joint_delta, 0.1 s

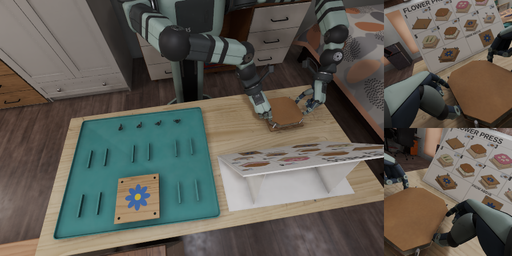R joints 96 -14 72 83 55 33 17, 472 206 43, 2 45 -89, 100 -7 -2, 30, tips 13 10 104, 12 69 106, 5 37 62, -9 34 55. L joints 119 82 42 101 26 -13 -60, 481 350 41, -4 -48 -88, -100 6 1, 29, tips 10 -12 104, 12 -70 105, 5 -36 61, -9 -34 54. Torso joints 658. Base. Camera 806 -166 619, -51 9 -85, 24 97 -4

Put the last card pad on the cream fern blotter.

R488493488489485506496499t505502499i501500500m500500500r500500500 L481493492498472503500501t503500500i501500500m500500500r500500501 B500500500
